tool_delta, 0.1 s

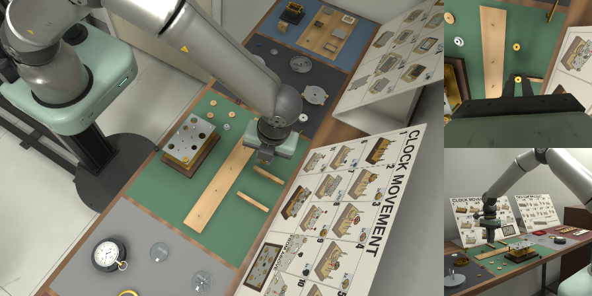R 112 687 324, 0 100 0, 94 0 -33, 13. Base. Camera 1586, 1 89 46, 100 -1 0

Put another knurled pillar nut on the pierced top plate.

R503490493501500463487 B500500500
